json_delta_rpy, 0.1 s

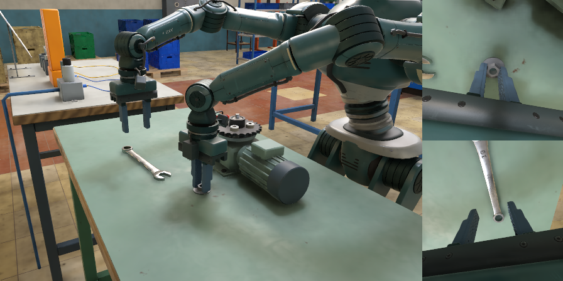R 623 -214 99, 0 0 -100, 99 13 0, 51. L 552 21 17, 2 -1 -100, -25 97 -1, 20. Base. Camera 885 651 405, -46 -81 -37, -87 49 1

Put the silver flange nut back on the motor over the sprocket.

{"left": {"grip": 0.00}}
